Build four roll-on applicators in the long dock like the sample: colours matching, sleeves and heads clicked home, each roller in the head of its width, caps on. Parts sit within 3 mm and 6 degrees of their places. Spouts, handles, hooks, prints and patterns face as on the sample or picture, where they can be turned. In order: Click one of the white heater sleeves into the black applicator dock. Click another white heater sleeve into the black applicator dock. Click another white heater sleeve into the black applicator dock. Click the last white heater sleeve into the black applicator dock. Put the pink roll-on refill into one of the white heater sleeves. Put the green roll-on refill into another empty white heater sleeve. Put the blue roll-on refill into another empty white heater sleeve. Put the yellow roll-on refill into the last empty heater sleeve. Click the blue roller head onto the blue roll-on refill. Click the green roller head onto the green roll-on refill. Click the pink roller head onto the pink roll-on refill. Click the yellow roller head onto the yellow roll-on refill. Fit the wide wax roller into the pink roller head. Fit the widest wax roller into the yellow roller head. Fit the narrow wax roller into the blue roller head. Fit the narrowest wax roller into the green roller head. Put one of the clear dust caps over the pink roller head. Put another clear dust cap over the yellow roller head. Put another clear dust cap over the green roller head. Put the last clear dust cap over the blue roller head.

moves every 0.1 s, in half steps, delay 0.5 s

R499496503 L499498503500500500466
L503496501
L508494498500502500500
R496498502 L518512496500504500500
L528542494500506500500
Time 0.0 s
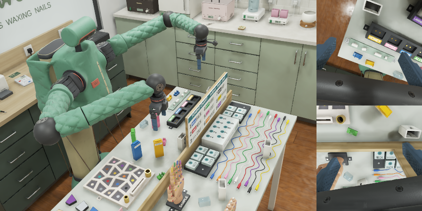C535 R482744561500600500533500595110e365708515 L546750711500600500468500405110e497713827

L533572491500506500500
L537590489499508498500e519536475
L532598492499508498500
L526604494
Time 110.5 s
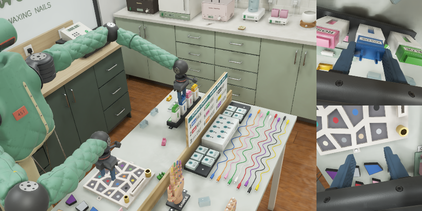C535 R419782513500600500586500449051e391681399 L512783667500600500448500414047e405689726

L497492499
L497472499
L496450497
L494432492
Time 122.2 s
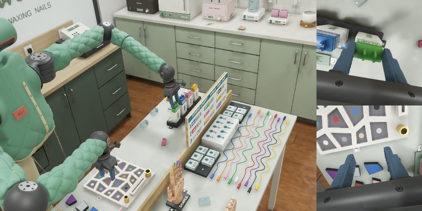C535 R418781513500600500586500449051e391680399 L502781648516598490448500414046e398689730

L497514499
L497502499
L497500499
L495500498
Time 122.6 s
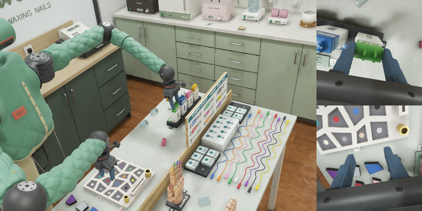C535 R418781513500600500586500449051e391680399 L502783648517598490448500414046e399689729

L495500498
L495500498500500500500
L496500497500500500518
hold
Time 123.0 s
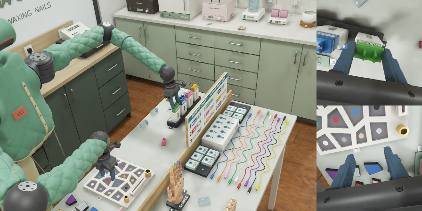C535 R419782513500600500586500449051e391681399 L502783648516598491448500414046e399689729

hold
hold
hold
hold
hold
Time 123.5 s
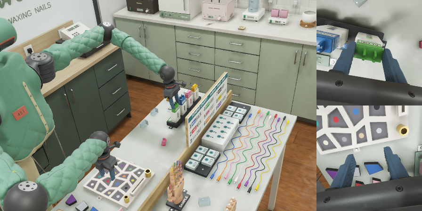C535 R418781513500600500586500449051e391680399 L502783648516598491448500414046e398689730

hold
L496490500e513496494
L495474498e511492495
L496452497500502500500
L494432492501506502500
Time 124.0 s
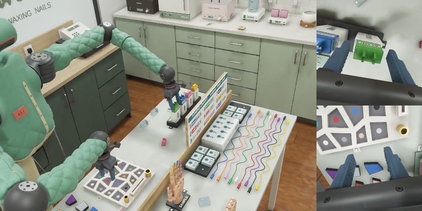C535 R419781513500600500586500449051e391680399 L502783648516598491448500414064e399689730

L491420486501510502500
L487428477501516502500
L483444468504522503500
L479470459504528503500
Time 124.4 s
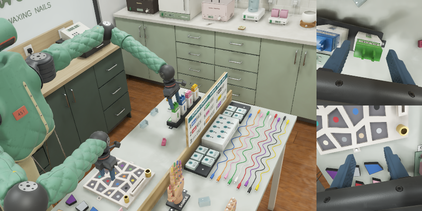C535 R419781513500600500586500449051e391680399 L501780648516598490448500414064e398688730

L478490453504534503500
L475510452504536505500
L475522452504536505500
L475532450504536505500
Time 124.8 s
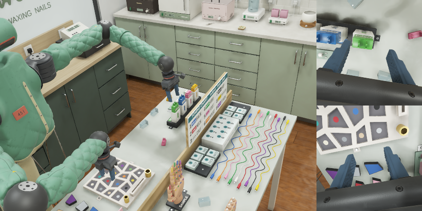C535 R418781513500600500586500449051e391680399 L500766645514598490441500420064e396686731

L474538453504536503500
L473546451505538502500e549508468
L474550453505536502500
L476550454505536502500
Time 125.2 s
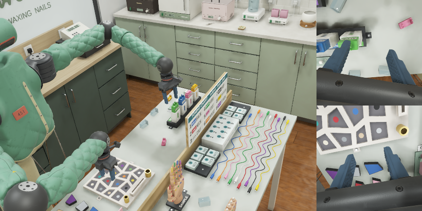C535 R419781513500600500586500449051e391680399 L496765635509599490423500437064e400686729

L474552455505536502500
L475556452505536502500
L476556454504536500500
L476556454504536500500
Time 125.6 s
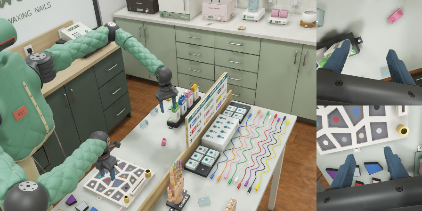C535 R419781513500600500586500449051e391680399 L491775625504600492408500460064e408688724

L476558454506534499500e553518453
L480556461506530499500
L482550466504526498500
L487540477502518499500
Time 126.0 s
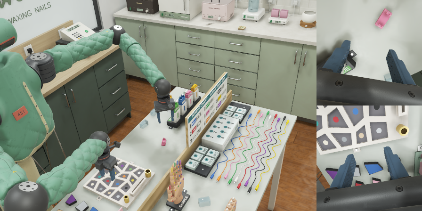C535 R419781513500600500586500449051e391680399 L486787616500600495401500485064e416691718

L492526488502510499500
L494512496
L495502498
hold
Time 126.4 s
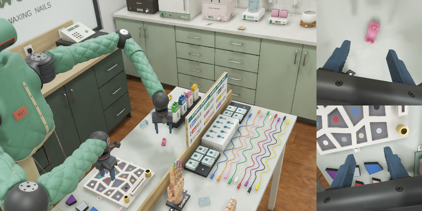C535 R419781513500600500586500449051e391680399 L482800607500600499400500509064e425695710

hold
L499510498
L500524500500498500500
L500534500
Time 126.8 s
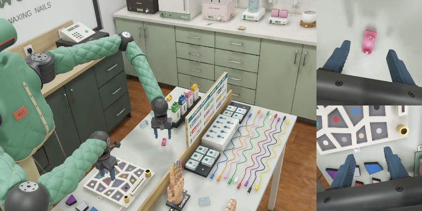C535 R419781513500600500586500449051e391680399 L481805605500600500401500516064e428698707

L500534500
L497528499
L497518499
hold
hold
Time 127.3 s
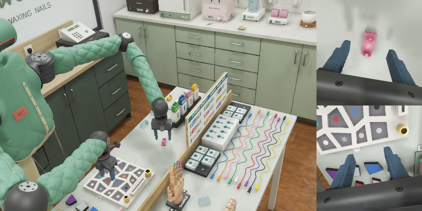C535 R418781513500600500586500449051e391680399 L481808604500600500401500516064e428699707

hold
L498498501500500500460
L498498501500500500460
L497498499500500500460
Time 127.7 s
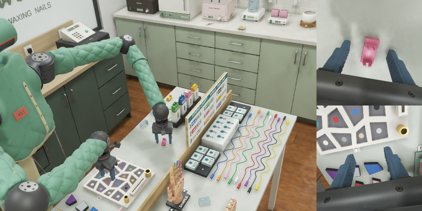C535 R419781513500600500586500449051e391680399 L481815604500600500401500515064e430702705

L497496499500500500460
L497496499500500500476
hold
hold
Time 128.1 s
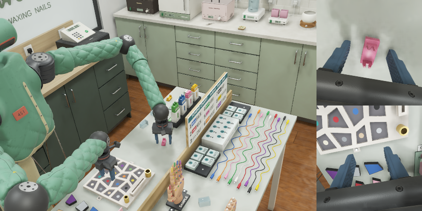C535 R418781513500600500586500449051e391680399 L481815605500600500401500515054e430702705

hold
hold
hold
L497474499
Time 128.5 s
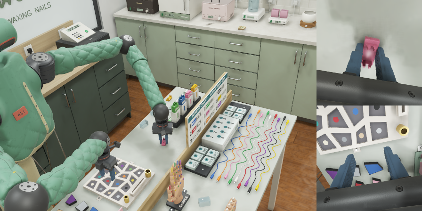C535 R419781513500600500586500449051e391680399 L481815605500600500401500515022e429702705

L498448501e501482502
L502422508e495470509
L504404514500502500500
L509398524500504500500
L515402533500506500500
L523412544500506500500
L526424552500508500500
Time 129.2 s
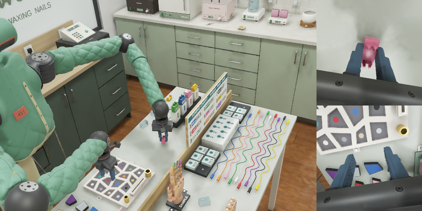C535 R419781513500600500586500449051e391680399 L482809605500600500401500515022e428700706

L532434564502510499500
L537442575502510499500e476478520
L541454583500512500500
L543464588500512500500
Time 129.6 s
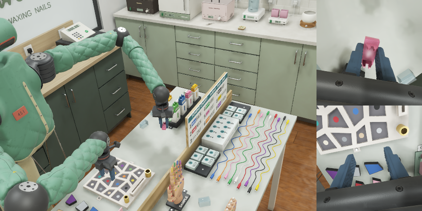C535 R418781513500600500586500449051e391680399 L485788611500600499402500518022e422693713

L547476595500514500500
L547484597502514499500
L547490597502514499500
L549492596502514499500
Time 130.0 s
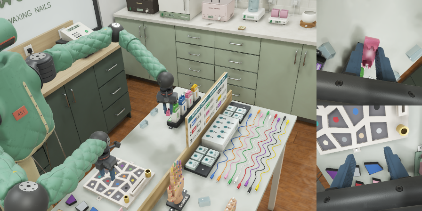C535 R419781513500600500586500449051e391680399 L492775626500600500403501525022e414688720

L549496596500514500500
L547500595500512500500e507498497
L547504595502512499500e512498492
L546506593501514497500e517502490
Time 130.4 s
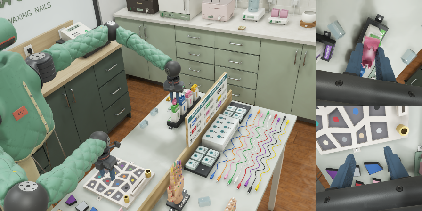C535 R418781513500600500586500449051e391680399 L502771646500600499406500535022e407687725

L540514581501512497500e520508486
L531520567502510499500e524510485
L518524538e527506483
L509522520
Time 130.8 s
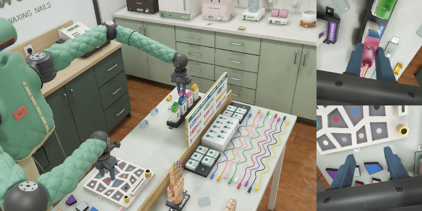C535 R419782513500600500586500449051e391680399 L513772667499600499410500544022e404687726

L503508505
L498500501
L496496497499502498500
hold
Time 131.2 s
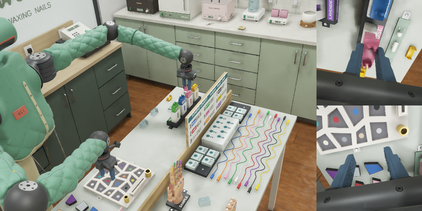C535 R419781513500600500586500449051e391680399 L521776683499600500414500552022e405687726

L497496499500500500500
hold
hold
hold
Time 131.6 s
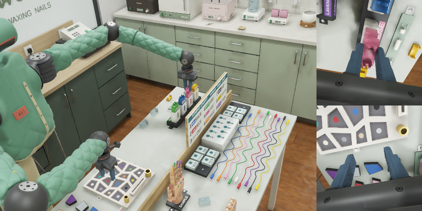C535 R419781513500600500586500449051e391680399 L522779685500600500414500552022e406687725

hold
L497500499
L497504499
L497506499
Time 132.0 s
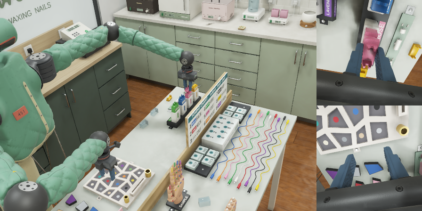C535 R419781513500600500586500449051e391680399 L522779685500600500415500552022e406688725

L497506499
L496508497
L496508497
L496512497
L497520499
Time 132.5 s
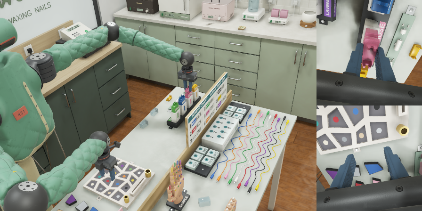C535 R418781513500600500586500449051e391680399 L523780685500600500415500552022e407688725

L497528499
L497532499
L497530499
L496526500
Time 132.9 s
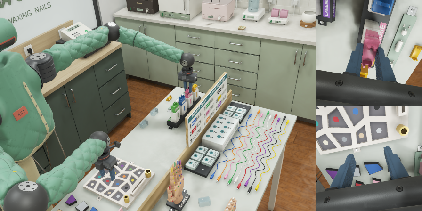C535 R418781513500600500586500449051e391680399 L523782685500600500415500552022e407688725

L496514502
L496502502
L496498500
hold
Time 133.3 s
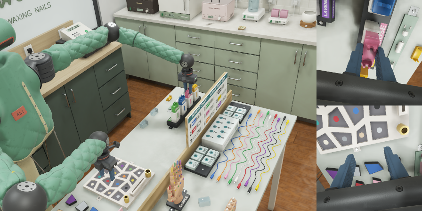C535 R418781513500600500586500449051e391680399 L522783685500600500415500552022e408689724

hold
hold
L496498500500500500519
hold
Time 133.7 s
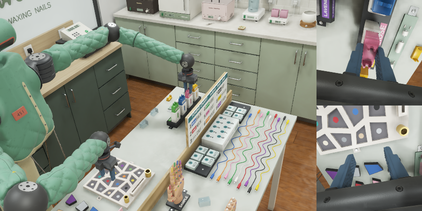C535 R419782513500600500586500449051e391681399 L523783685500600500415500552022e408689724

hold
hold
L496492497
L496474497
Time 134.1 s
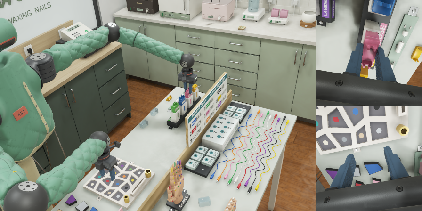C535 R418781513500600500586500449051e391680399 L523783685500600500415500552022e407689725

L496454497
L494436501
L490432507
L478450519500498500500
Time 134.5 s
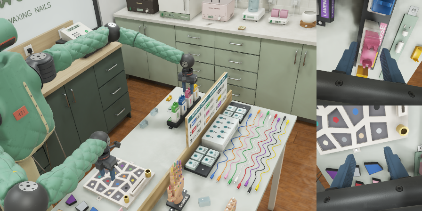C535 R419781513500600500586500449051e391680399 L523784685500600500415500552041e407689724

L466478531
L449506548500498500500
L437528560500496500500
L432540562500496500500
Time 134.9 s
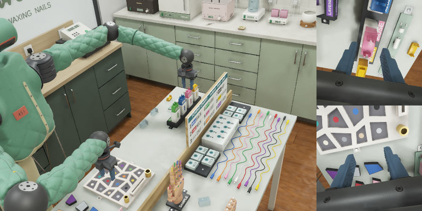C535 R419781513500600500586500449051e391680399 L522774685500600500415500552041e405688726

L431544565500496500500
L434550562500496500500
L437556558500496500500
L443568553502496499500
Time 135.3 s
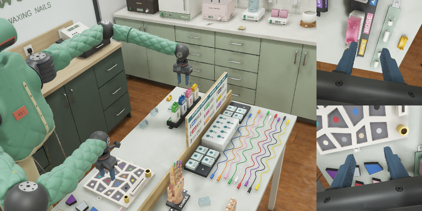C535 R419781513500600500586500449051e391680399 L514772693500600500414500551041e397687730

L452576544
L466576531500498500500
L478568519
L490548507
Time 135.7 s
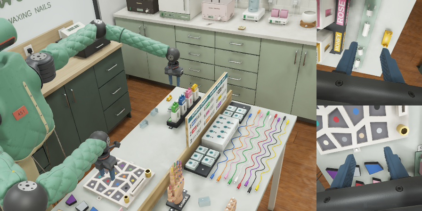C535 R418781513500600500586500449051e391680399 L500783707500600500412500548041e384687736

L494530501
L496512500
hold
hold
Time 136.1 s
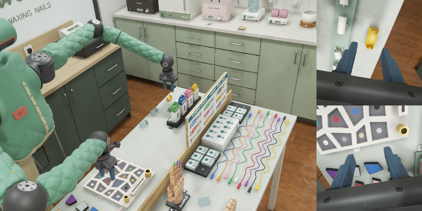C535 R418781513500600500586500449051e391680399 L492799716500600500411500546041e379687738

hold
L499510498500502500500
L499524498500504500500
L496532497
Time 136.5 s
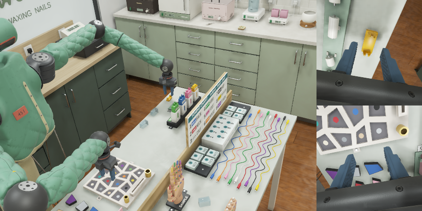C535 R419782513500600500586500449051e391680399 L491806716500600500411500546041e381688737

L496534497
L497526499
L497516499
L496506500
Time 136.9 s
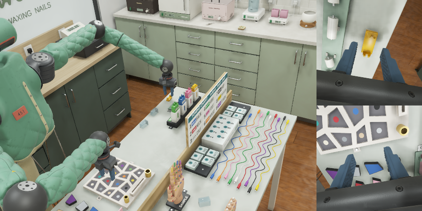C535 R418781513500600500586500449051e391680399 L491807716500600500412500547041e382688737

hold
hold
hold
L499496498500500500460
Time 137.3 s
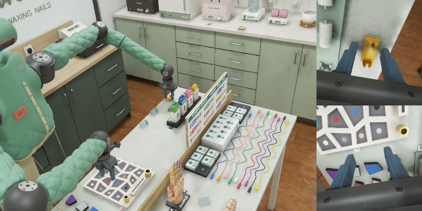C535 R419782513500600500586500449051e391680399 L491814716500600500412500548041e385689736

hold
hold
hold
hold
hold
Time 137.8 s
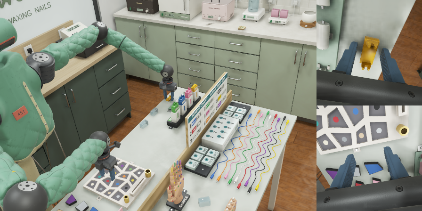C535 R418781513500600500586500449051e391680399 L491815716500600500412500548041e386690736

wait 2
L499476498
L505456496
L518436492
L533424487500502500500
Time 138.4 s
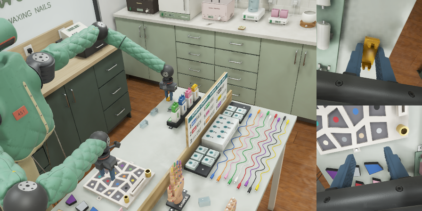C535 R418781513500600500586500449051e391680399 L491815716500600500412500548022e386690736

L551418481
L561422478500502500500
L567428478
L572430475502502499500
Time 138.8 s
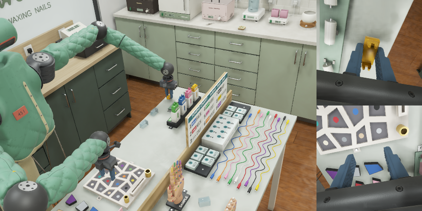C535 R419781513500600500586500449051e391680399 L492810716500600500412500548022e385689736

L574434474502504499500
L574438474
L571444473500502500500e575504458
L568456475500502500500
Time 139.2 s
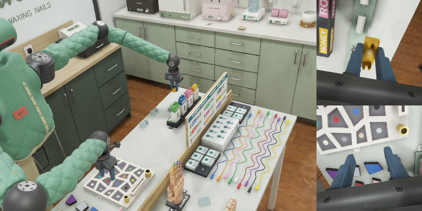C535 R419781513500600500586500449051e391680399 L504794712500600500413500549022e387688735

L561470478
L544490482500502500500
L525504488
L511512495
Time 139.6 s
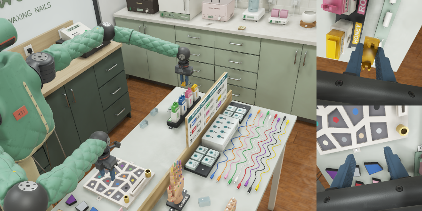C535 R419781513500600500586500449051e391680399 L520781707500600500414500551022e398690730

L502508499
hold
hold
hold
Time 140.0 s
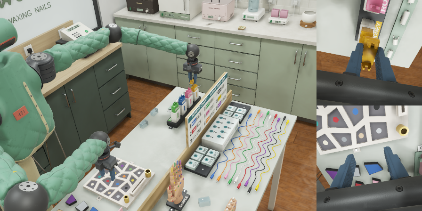C535 R419782513500600500586500449051e391680399 L532777703499600500414500552022e409690723

hold
hold
hold
L497500499
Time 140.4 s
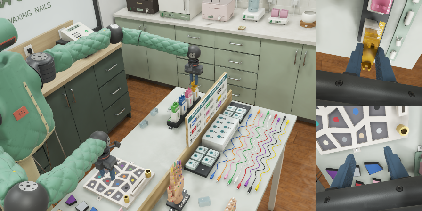C535 R418781513500600500586500449051e391680399 L533779703499600500415500552022e411691722

L497504499
L497506499
L497506499
L497506499
L497508499
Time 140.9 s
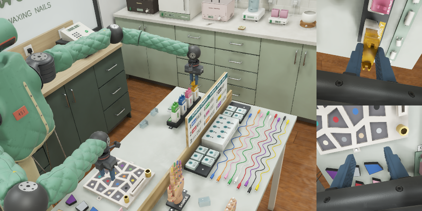C535 R419781513500600500586500449051e391680399 L533779703499600500415500552022e411691722

L497512499
L496520500
L497528499
L497534499
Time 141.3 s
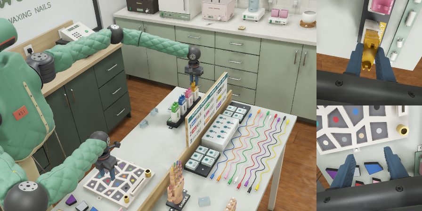C535 R419781513500600500586500449051e391680399 L534781703499600500415500552022e412691721

L497534499
L497526499
L497514499
L497502499
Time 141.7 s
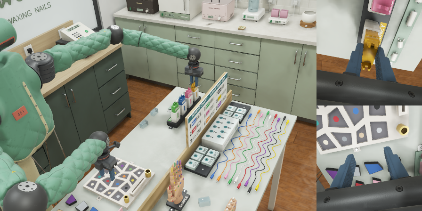C535 R418781513500600500586500449051e391680399 L534782703500600500414500552022e412692721

L496498497
hold
hold
hold
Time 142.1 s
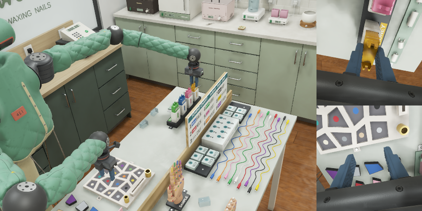C535 R418782513500600500586500449051e391681399 L534783703500600500414500552022e413693720

L495498498499500498518
hold
hold
hold
